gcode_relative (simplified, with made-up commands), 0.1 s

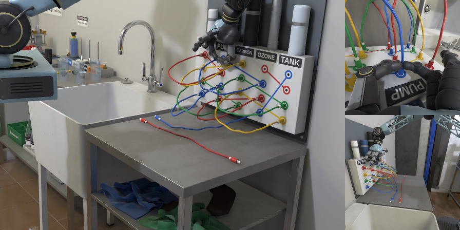R 870 230 1110, 0 39 -92, -30 88 38, 0, tips 0 -13 159, 30 103 172, 0 9 161, -30 104 172. Base. Camera -33 -1335 1436, 40 87 -30, 91 -40 5

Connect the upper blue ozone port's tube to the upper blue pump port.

G91 G1 X0.0 Y0.0 Z0.0 A0.0 B0.0 C0.0 S8.8
M100 (thumb) 0.0 -5.6 1.9
M100 (index) 0.0 3.7 -2.7
M100 (middle) 0.0 8.1 2.9
M100 (ring) 0.0 5.1 -4.5
